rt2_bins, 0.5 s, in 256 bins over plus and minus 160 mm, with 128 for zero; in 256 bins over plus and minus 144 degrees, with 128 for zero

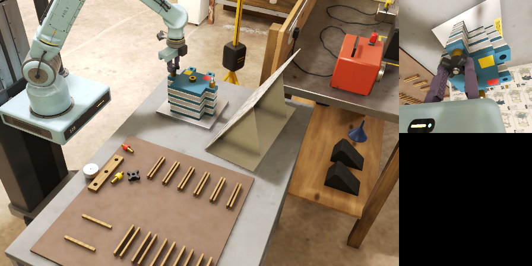R 464 261 179, 0 0 -100, 21 98 0, 28. Base. Camera 1027 -869 962, -28 69 -66, 91 40 4

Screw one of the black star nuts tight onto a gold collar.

0 135 122 128 128 128 82 255 128 128 128
